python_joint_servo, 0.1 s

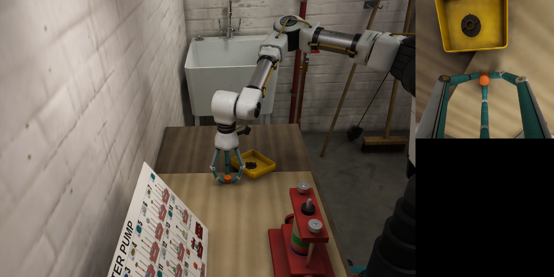R joints 100 38 -114 107 89 -69 -24, 576 -149 30, 0 0 -100, -4 100 0, 24, tips 0 -20 200, 16 9 200, -15 8 200. Torso joints 334. Camera 560 731 788, 7 -83 -56, -100 -5 -5
arm.servo_j([1.743, 0.665, -1.995, 1.866, 1.558, -1.211, -0.425])
arm.gripper.move(0.024)
arm.move_thumb(0.000, -0.020, 0.200)
arm.move_index(0.016, 0.009, 0.200)
arm.move_middle(-0.015, 0.008, 0.200)
torso.move(0.334)

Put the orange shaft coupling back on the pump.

arm.gripper.move(0.008)
arm.move_thumb(0.000, -0.014, 0.197)
arm.move_index(0.006, 0.004, 0.197)
arm.move_middle(-0.005, 0.003, 0.196)
